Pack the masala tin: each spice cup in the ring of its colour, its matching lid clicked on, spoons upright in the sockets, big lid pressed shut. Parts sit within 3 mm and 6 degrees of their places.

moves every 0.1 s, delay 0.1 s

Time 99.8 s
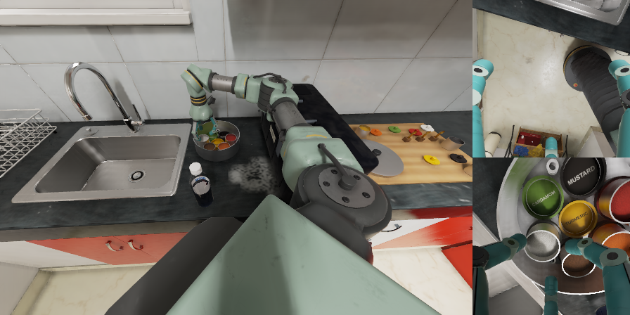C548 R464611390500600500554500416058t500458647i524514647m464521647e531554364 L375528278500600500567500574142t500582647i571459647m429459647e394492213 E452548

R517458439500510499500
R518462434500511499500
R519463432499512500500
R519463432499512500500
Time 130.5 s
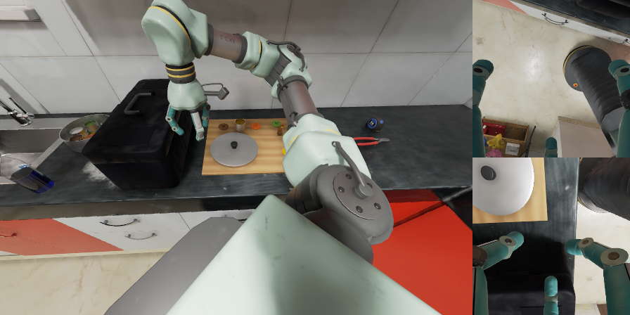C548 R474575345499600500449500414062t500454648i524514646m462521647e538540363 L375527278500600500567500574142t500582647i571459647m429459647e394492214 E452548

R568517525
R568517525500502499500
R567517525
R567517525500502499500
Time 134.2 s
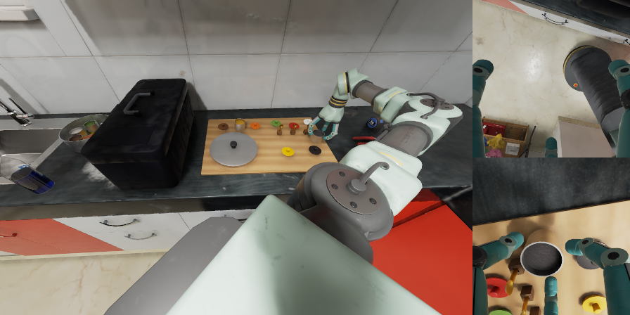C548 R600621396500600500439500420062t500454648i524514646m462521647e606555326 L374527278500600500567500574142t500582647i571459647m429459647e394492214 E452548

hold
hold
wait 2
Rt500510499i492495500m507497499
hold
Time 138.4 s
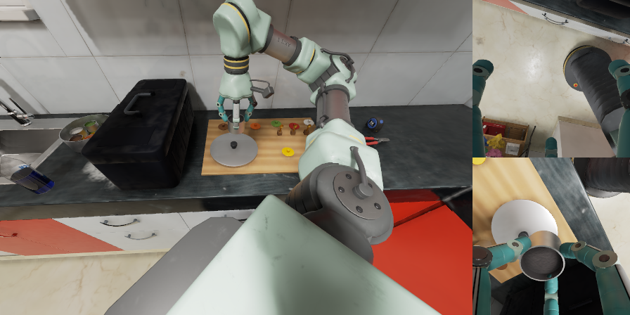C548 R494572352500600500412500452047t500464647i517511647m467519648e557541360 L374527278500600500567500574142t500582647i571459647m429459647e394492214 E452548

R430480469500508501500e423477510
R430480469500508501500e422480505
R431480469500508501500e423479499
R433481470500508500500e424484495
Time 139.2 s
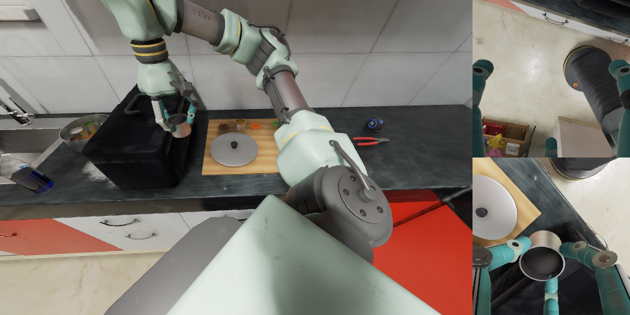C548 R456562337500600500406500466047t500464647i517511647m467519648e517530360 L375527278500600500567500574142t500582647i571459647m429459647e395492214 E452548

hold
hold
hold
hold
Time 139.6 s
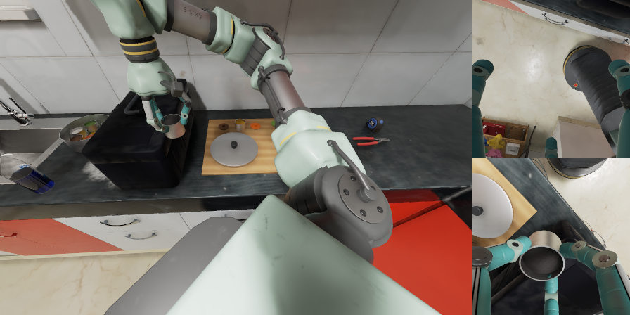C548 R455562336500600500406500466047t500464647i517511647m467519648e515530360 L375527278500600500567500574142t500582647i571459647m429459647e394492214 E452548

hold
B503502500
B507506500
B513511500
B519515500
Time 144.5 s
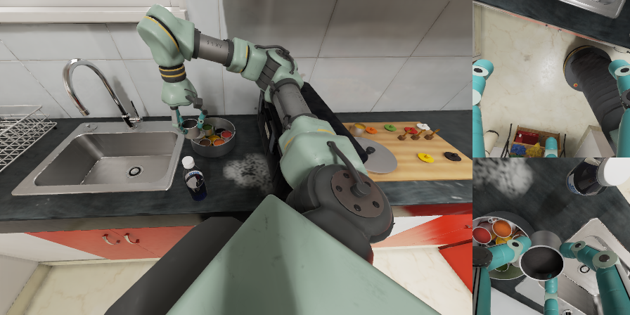C548 R461581358500600499403500476047t500464647i517511647m467519648e530543364 L375527278500600500567500574142t500582647i571459647m429459647e394492214 E452548

R521526563501508500500
R521524564501508500500
R521522565501507500500
R522522565501507500500
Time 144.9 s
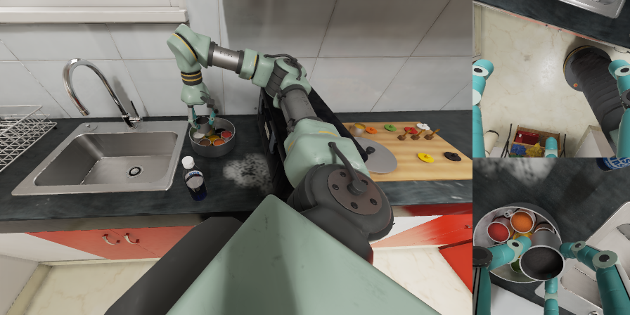C548 R467590378500600500401500484047t500464647i517511647m467519648e535547364 L375527278500600500567500574142t500582647i571459647m429459647e394492214 E452548

R522522564501507500500
R521521563501508500500
R520521560501508500500
R516523546
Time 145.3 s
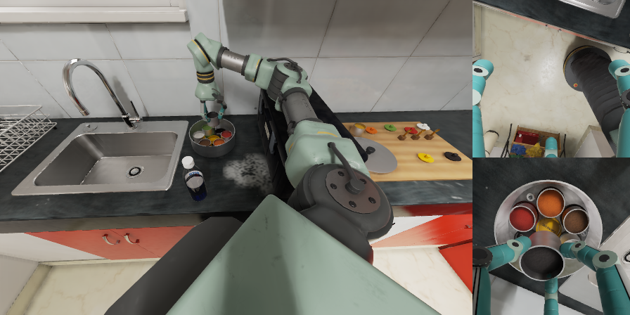C548 R474598399500600499400500492047t500464647i517511647m467519648e534549364 L375527278500600500567500574142t500582647i571459647m429459647e394492214 E452548

R511523530
R505516515
R502508506
hold
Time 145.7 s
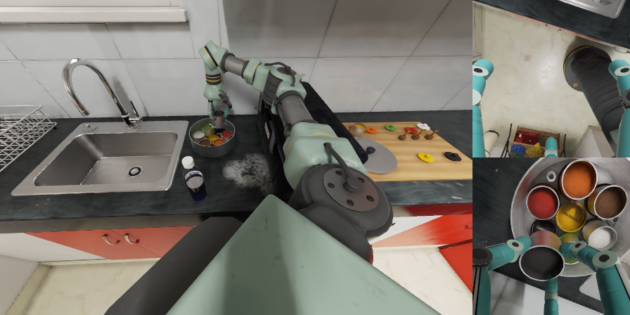C548 R477605409500600500400500496047t500464647i517511647m467519648e532552364 L375527278500600500567500574142t500582647i571459647m429459647e394492213 E452548

hold
hold
hold
R500509499
R500521499
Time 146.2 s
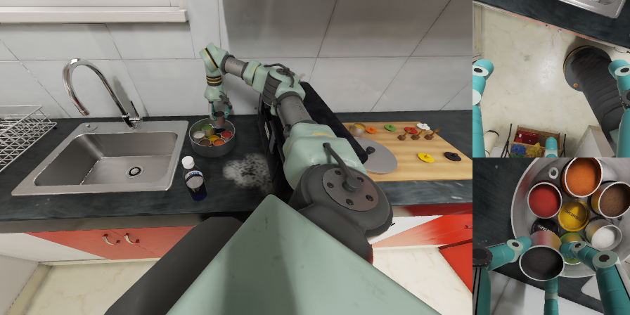C548 R477605410500600500400500496047t500464647i517511647m467519648e532552364 L375527278500600500567500574142t500582647i571459647m429459647e394492214 E452548

R500534499
R500540499
R500536499
R500529498
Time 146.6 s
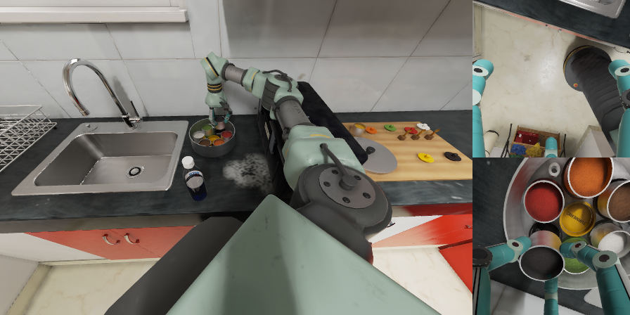C548 R477615410500600500400500496047t500464647i517511647m467519648e532559364 L375527278500600500567500574142t500582647i571459647m429459647e394492214 E452548

R500522498
R500516498
R500510498
hold
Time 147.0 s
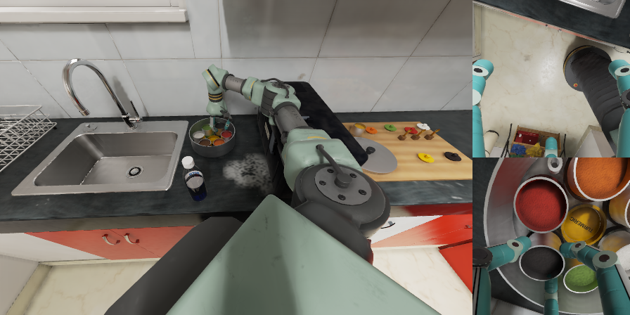C548 R477623410500600500400500496047t500464647i517511647m467519648e531562364 L375527278500600500567500574142t500582647i571459647m429459647e394492214 E452548

R501501498
hold
hold
hold
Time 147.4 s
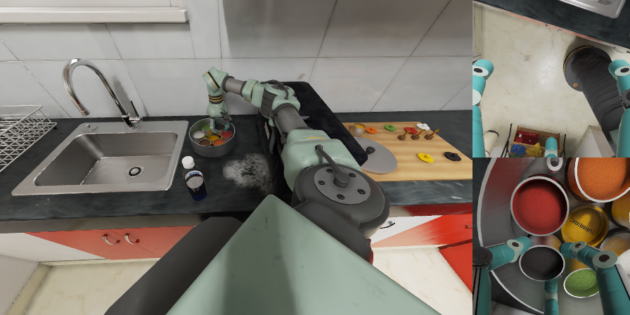C548 R477624410500600500400500496047t500464647i517511647m467519647e532563364 L375527278500600500567500574142t500582647i571459647m429459647e394492214 E452548

Rt500487500i508504500m494503500
Rt500483499i506504499m491505500
Rt500483499i506504499m489506500
Rt500495500i505503500m494504500
Rt500502501i502501501m497502500
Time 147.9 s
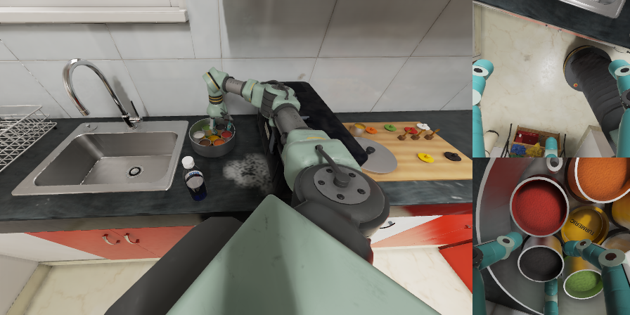C548 R477624410500600500400500496065t500450646i522514646m461522647e532563364 L375527278500600500567500574142t500582647i571459647m429459647e394492214 E452548

Rt500507501m500501500
Rm502498500
Ri499499500m503496500
Rm504493500
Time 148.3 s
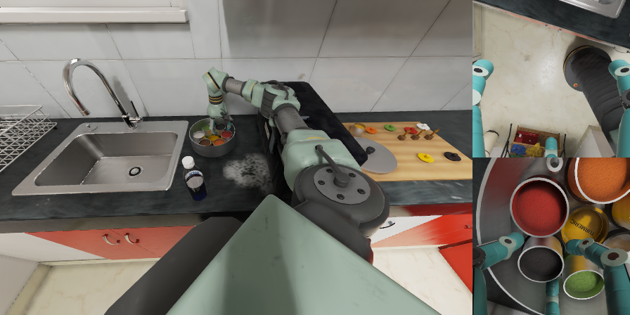C548 R477624410500600500400500496061t500456647i524515647m463523647e532563364 L375527278500600500567500574142t500582647i571459647m429459647e394492214 E452548

Rm503493499
Rm501497500
Rm499502500
Rm497506500
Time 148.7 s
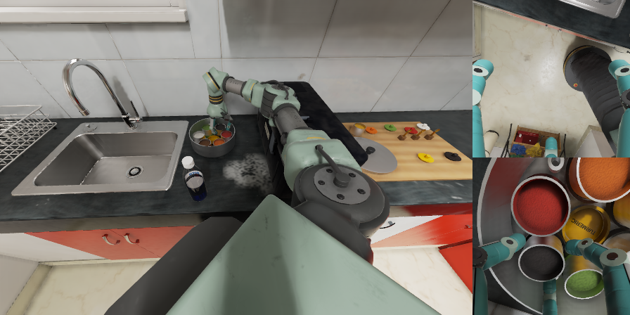C548 R477624410500600500400500496057t500457647i523514647m465518647e532563364 L375527278500600500567500574142t500582647i571459647m429459647e394492214 E452548

Rm497507500
R500496498t500502500i512506500m500501499
R500484499
R500469498m501497499
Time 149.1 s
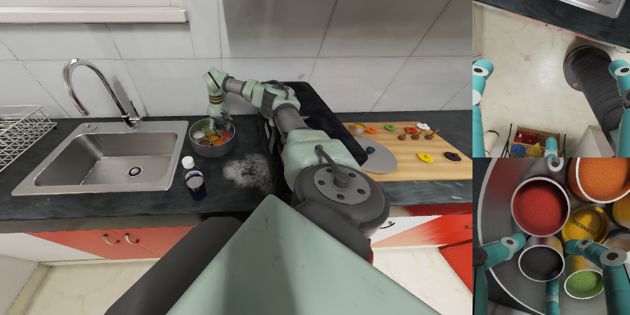C548 R477624410500600500400500496062t500458647i528517647m464522647e532562364 L375527278500600500567500574142t500582647i571459647m429459647e394492214 E452548

R500451491
R500441480500498500500
R501444461500495500500
R502453445500491500500
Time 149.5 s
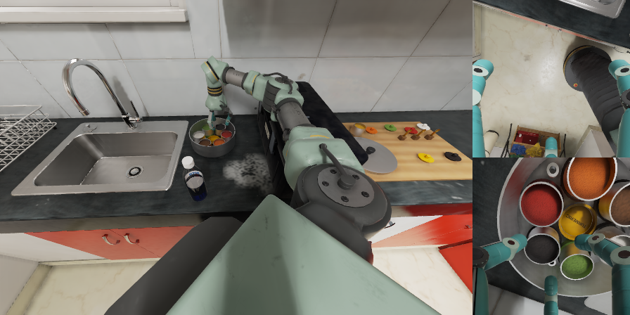C548 R477610407500600500400500495066t500458647i535520647m464520646e535554364 L375527278500600500567500574142t500582647i571459647m429459647e394492213 E452548

R502462433500489500500
R502467428499489499500
R502470425499489499500
R502470424499488499500
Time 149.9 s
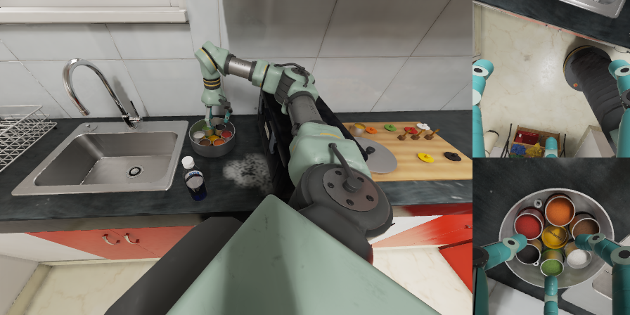C548 R477598388500600501401500484066t500458647i535520647m464520646e544550364 L375527278500600500567500574142t500582647i571459647m429459647e394492214 E452548

R502470424499487500500
R502468425499487500500
R502465427499488500500
R502461429499489500500
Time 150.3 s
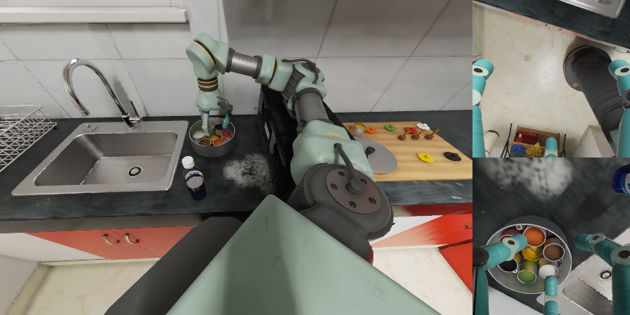C548 R478589365500600501404500472066t500458647i535520647m464520646e546547363 L375527278500600500567500574142t500582647i571459647m429459647e394492214 E452548

R502457431499489499500
R501455436499489499500
R501459445500490500500
R501467457500492500500
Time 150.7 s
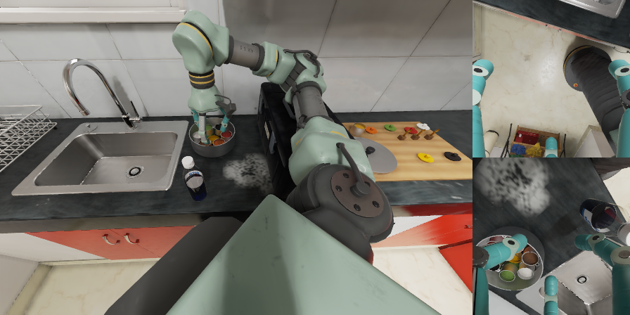C548 R478576345500600501408500461066t500458647i535520647m464520646e541540363 L375527278500600500567500574142t500582647i571459647m429459647e394492214 E452548

R501478472
R501488485
hold
hold
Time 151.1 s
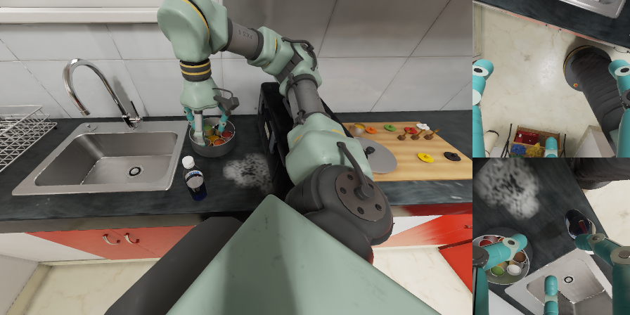C548 R479570337500600501410500456066t500458647i535520647m464520646e538537363 L375527278500600500567500574142t500582647i571459647m429459647e394492214 E452548

hold
hold
hold
Re501495499
Re505487497
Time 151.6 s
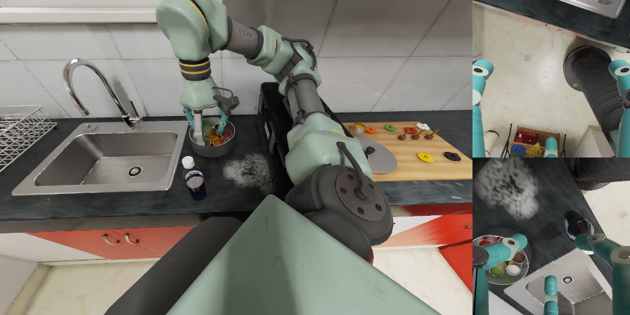C548 R479570336500600501410500456066t500458647i535520647m464520646e538537363 L375527278500600500567500574142t500582647i571459647m429459647e394492214 E452548

Re509482496
Re509478494
Re509476493
Re509474492
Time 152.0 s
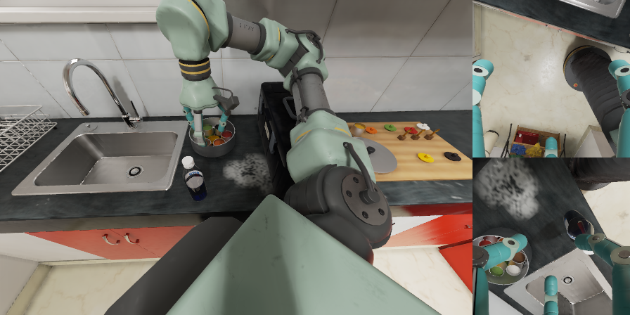C548 R479570336500600501410500455066t500458647i535520647m464520646e541530361 L375527278500600500567500574142t500582647i571459647m429459647e394492214 E452548

Re508475492
hold
hold
hold
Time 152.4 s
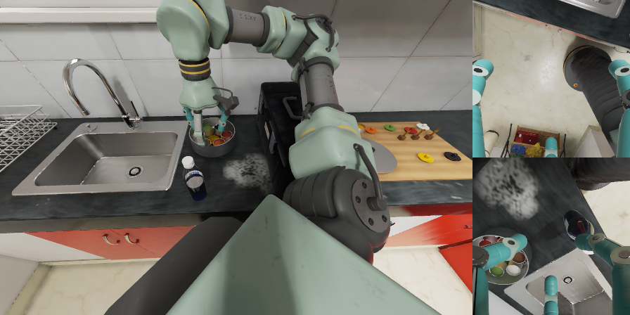C548 R479570336500600501410500456066t500458647i535520647m464520646e543524360 L375527278500600500567500574142t500582647i571459647m429459647e394492214 E452548

hold
hold
hold
B498497500
B493493500
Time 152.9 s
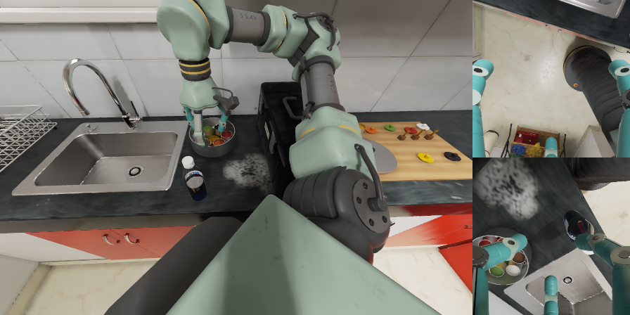C548 R479570336500600501410500456066t500458647i535520647m464520646e544524360 L375527278500600500567500574142t500582647i571459647m429459647e395492214 E452548

B487487500
B481481499
R505498499 B475474499
B470469499
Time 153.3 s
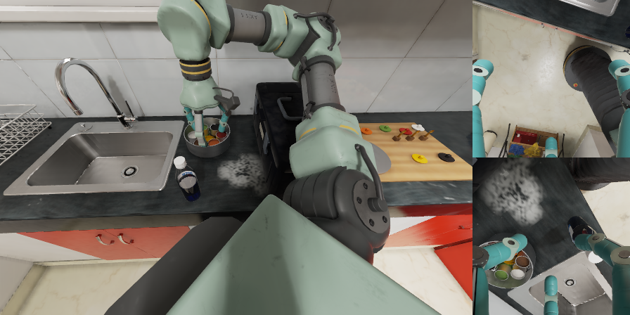C548 R479570336500600501410500456066t500458647i535520647m464520646e545524360 L375527278500600500567500574142t500582647i571459647m429459647e396492214 E452548

B466465499
B462461499
B459457499
B456454499
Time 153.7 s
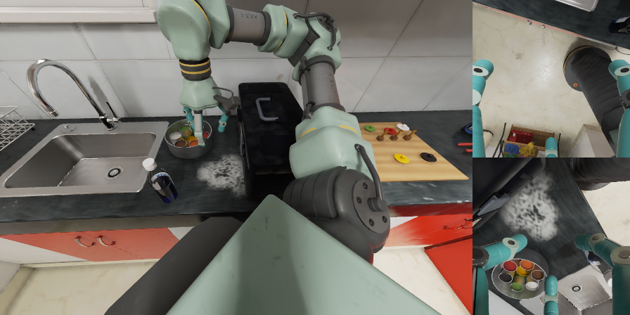C548 R479570336500600501410500456066t500458647i535520647m464520646e544524360 L375527278500600500567500574142t500582647i571459647m429459647e395492214 E452548

B453451499
B451449499
B450448499
B449448498
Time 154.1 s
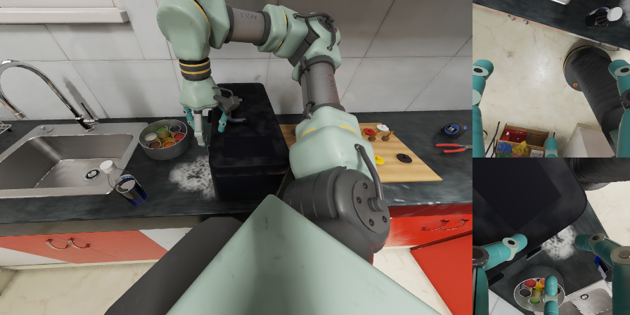C548 R479570336500600501410500456066t500458647i535520647m464520646e544524359 L375527278500600500567500574142t500582647i571459647m429459647e394492214 E452548

B449448498
B450449499
B452451499
B454453499
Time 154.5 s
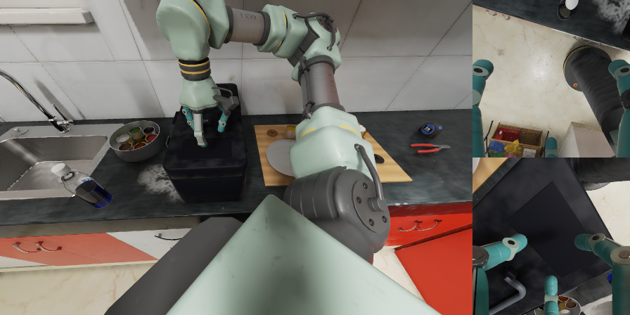C548 R478570336500600500410500456066t500458647i535520647m464520646e543524359 L374527278500600500567500574142t500582647i571459647m429459647e394492214 E452548

B457456499
B461459499
B465463499
B469468499
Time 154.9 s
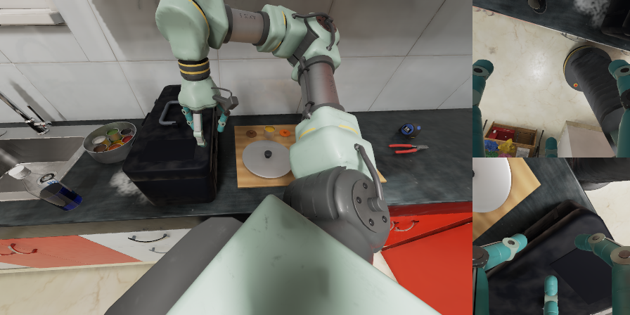C548 R478570336500600500410500456066t500458647i535520647m464520646e542524360 L374527278500600500567500574142t500582647i571459647m429459647e393492214 E452548

B474473499
B479479499
B485484500
B491490500
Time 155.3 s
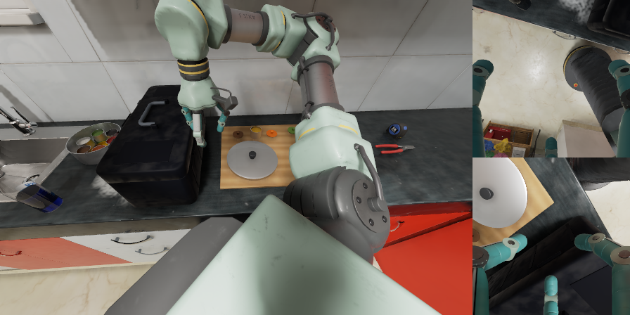C548 R478570336500600500410500456066t500458647i535520647m464520646e541524360 L374527278500600500567500574142t500582647i571459647m429459647e393492214 E452548

hold
hold
hold
hold
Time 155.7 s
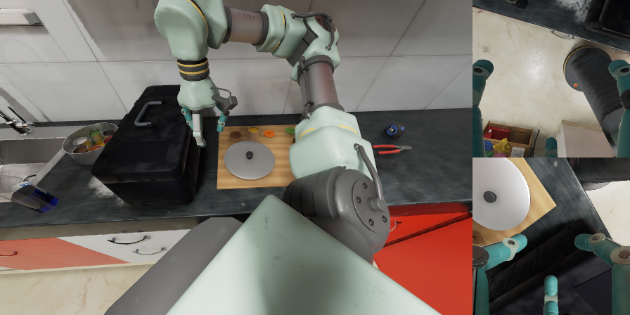C548 R478570336500600500410500456066t500458647i535520647m464520646e543524359 L374528278500600500567500574142t500582647i571459647m429459647e394492214 E452548

hold
hold
hold
hold
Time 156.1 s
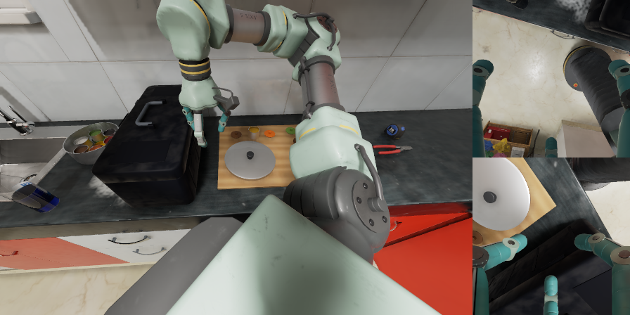C548 R479570336500600501410500456066t500458647i535520647m464520646e543524360 L375527278500600500567500574142t500582647i571459647m429459647e394492214 E452548

hold
hold
hold
L501499498
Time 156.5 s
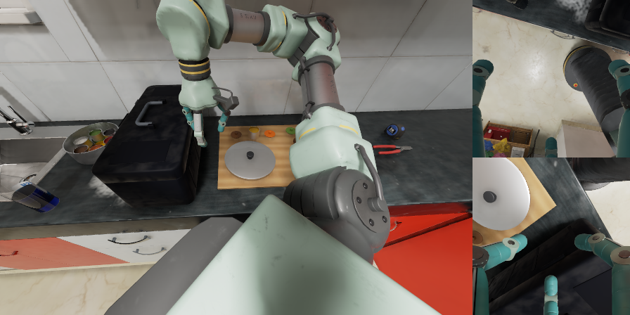C548 R479570336500600500410500456066t500458647i535520647m464520646e544524359 L375527278500600500567500574142t500582647i571459647m429459647e394492214 E452548

hold
hold
R505507507500498500500
R511517517500496500500
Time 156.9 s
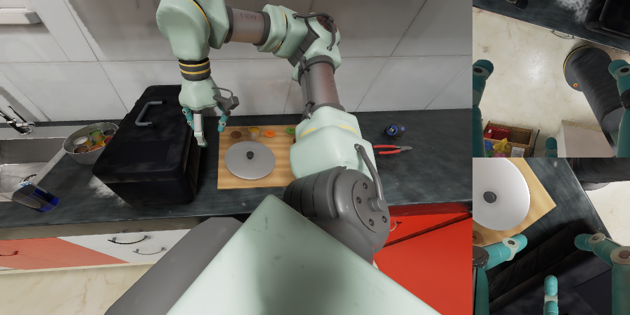C548 R479570337500600501411500455066t500458647i535520647m464520646e544524360 L375527278500600500567500574142t500582647i571459647m429459647e394492214 E452548

R519529530500493500500
R526536539500492500500
R530539546500491500500
R533539550500491500500
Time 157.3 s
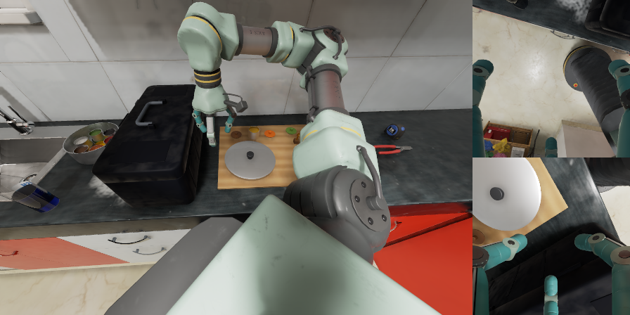C548 R485580348499600500414500448066t500458647i535520647m464520646e554532360 L375527278500600500567500574142t500582647i571459647m429459647e394492214 E452548

R534536552500490499500
R535532554501489500500
R536529556501488500500
R537527557501488500500
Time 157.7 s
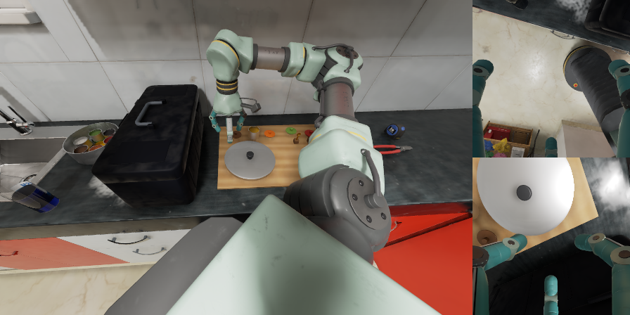C548 R495591365499600499421499439066t500458647i535520647m464520646e565540357 L374527278500600500567500574142t500582647i571459647m429459647e394492214 E452548

R537526558501489499500
R537525558501489499500
R537525558501489500500
R537524557501489500500e507506497
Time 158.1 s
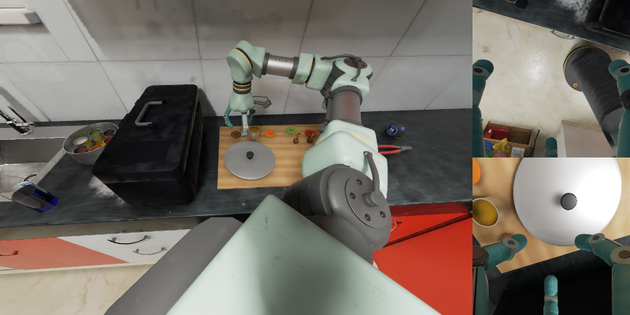C548 R506600383500600499429499430066t500458647i535520647m464520646e571544355 L374527278500600500567500574142t500582647i571459647m429459647e394492214 E452548

R537524557501489500500
R536523555501490500500
R531520547501491500500
R524515536501493499500
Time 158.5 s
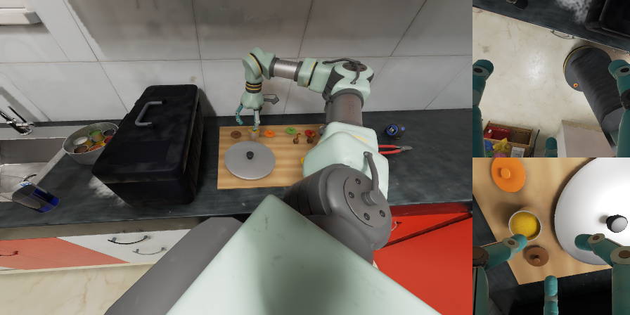C548 R517608401500600499437499423066t500458647i535520647m464520646e572546355 L374527278500600500567500574142t500582647i571459647m429459647e394492214 E452548

R514508522
R507503510
hold
R501499500501500500500
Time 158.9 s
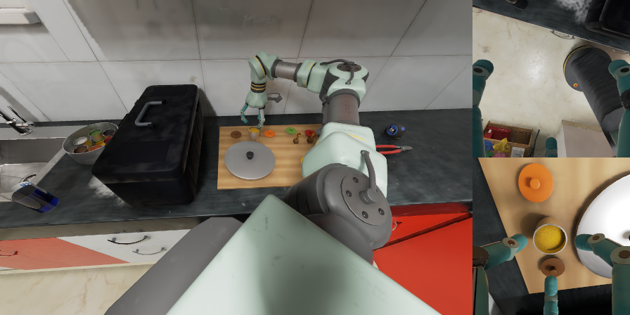C548 R521610406500600499440500420066t500458647i535520647m464520646e570546356 L374527278500600500567500574142t500582647i571459647m429459647e394492214 E452548

R501498499
hold
R500499499
R500507499
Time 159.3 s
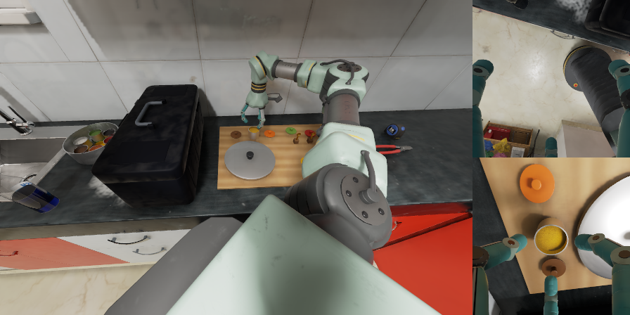C548 R521610407500600500440500420066t500458647i535520647m464520646e571546356 L374527278500600500567500574142t500582647i571459647m429459647e394492214 E452548

R500516499
R501524499
R501528499
R500526499
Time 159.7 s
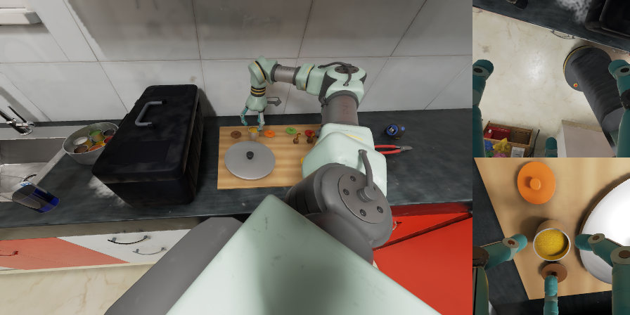C548 R521617407500600500440500420066t500458647i535520647m464520646e570548356 L374527278500600500567500574142t500582647i571459647m429459647e394492214 E452548

R500521499
R500513498
hold
hold
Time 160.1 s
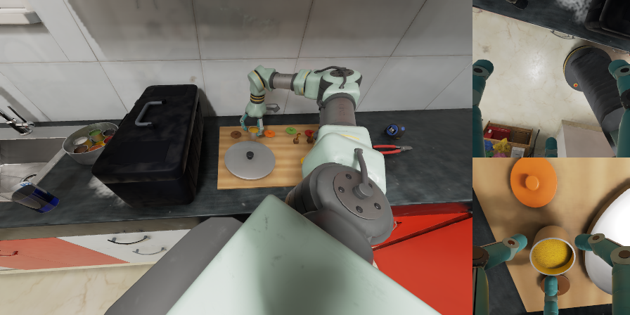C548 R521622407500600500440500420066t500458647i535520647m464520646e569550356 L374527278500600500567500574142t500582647i571459647m429459647e394492214 E452548

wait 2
Rt500505500i496498500m503499501
Rt500506500i495497500m504498501
Rt500506499m504498500
Rt500506500i495497500m505497500
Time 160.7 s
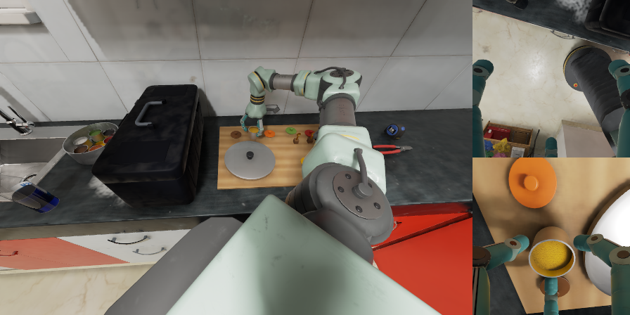C548 R521623407500600500440500420059t500463647i532518647m467519647e570550356 L374527278500600500567500574142t500582647i571459647m429459647e394492214 E452548

Rt500506500i495497500m505497500
Rt500505500i495497500m505497500
Rt500503499i495498499m504498499
Rt500509496i488493495m512493495
Rt500515494i480489491m520489491
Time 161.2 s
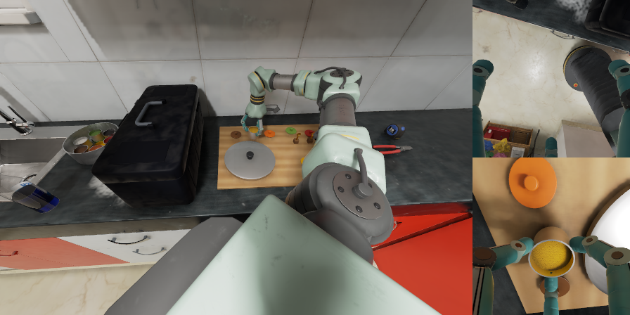C548 R521623407500600500440500420051t500467647i529517647m470517647e570550356 L374527278500600500567500574142t500582647i571459647m429459647e394492214 E452548

Rt500517494i478487490m521488491
R500495499i479488491
R500484498
R500470498
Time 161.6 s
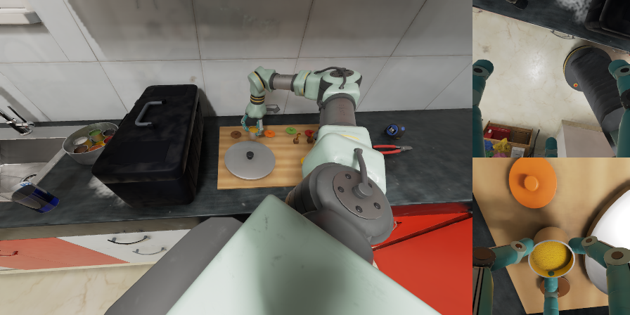C548 R521622407500600500440500420048t500469646i528516646m471516646e570550356 L374527278500600500567500574142t500582647i571459647m429459647e394492214 E452548

R500453498
R498440496
R491439485500498500500
R482444471500496500500e500480498
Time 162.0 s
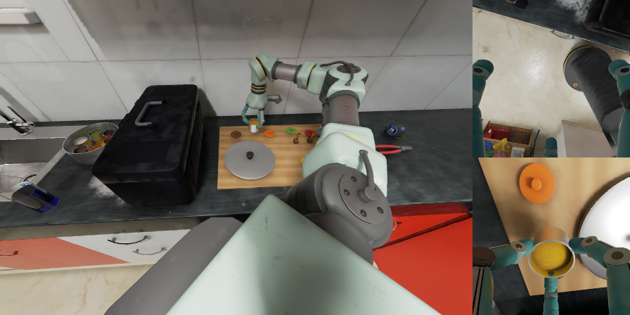C548 R521607406500600500440500420048t500469646i528516646m471516646e571546355 L374527278500600500567500574142t500582647i571459647m429459647e394492214 E452548

R473457456500493500500e501485498
R467467447500492500500
R464474441500491500500
R462478439500491500500
